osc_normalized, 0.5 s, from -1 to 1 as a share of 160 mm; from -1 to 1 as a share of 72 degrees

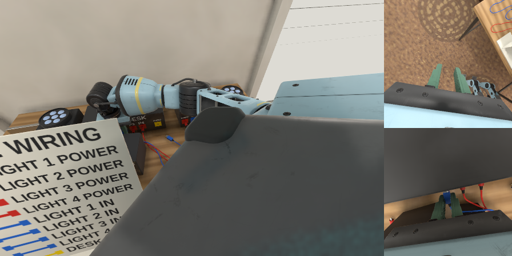R 619 -267 56, 4 -4 -100, -69 -72 0, 14. L 288 570 332, 34 0 -94, -1 -100 0, 30. Base. Head -58 48. Camera 139 -67 566, 36 -57 -74, -85 -53 0

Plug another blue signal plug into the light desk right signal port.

[0.061, -0.031, -0.056, 0.000, 0.000, 0.000, 1.00, 0.000, 0.000, 0.000, 0.000, 0.000, 0.000, 0.45, 0.000, 0.000, 0.000, 0.000, 0.000]
